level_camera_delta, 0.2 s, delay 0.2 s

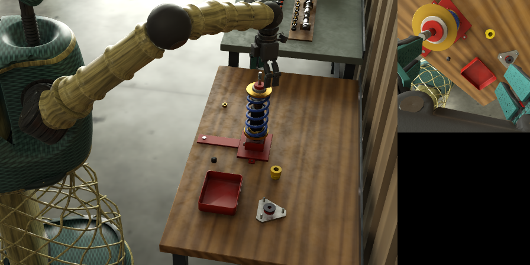R 216 1121 1694, -1 100 -1, 31 0 -95, 112. Base. Camera 1490, 0 63 78, 100 0 0

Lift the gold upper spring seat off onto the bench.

R496548565500500500500 B500500500
